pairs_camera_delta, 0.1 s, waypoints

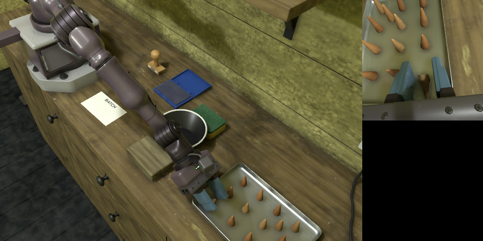R 76 179 739, 58 82 4, -70 52 -48, 30. Camera 1493, 1 -67 -74

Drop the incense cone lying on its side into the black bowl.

position x=+0 y=+0 z=+0 grip=-23
